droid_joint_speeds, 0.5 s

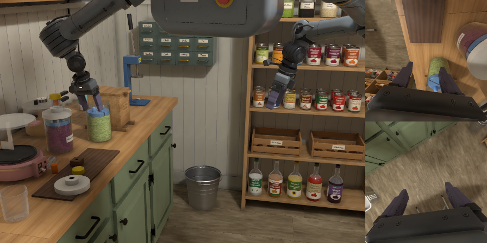R joints 65 24 -87 85 -66 -12 -125, 466 -30 243, -2 29 -96, 100 0 -2, 94. L joints -41 44 47 81 -71 -17 47, 204 660 195, 28 -7 -96, -8 99 -9, 66. Torso joints 771. Base. Camera -988 -455 657, 82 47 -31, 50 -87 -1

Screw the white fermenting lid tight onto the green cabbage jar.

[0.00, 0.00, 0.00, 0.00, 0.00, 0.00, 0.00, 0.00, -0.33, -0.53, 0.18, 0.44, 0.01, -0.27, 0.31, 0.30, 0.002, 0.000, 0.000, 0.000]
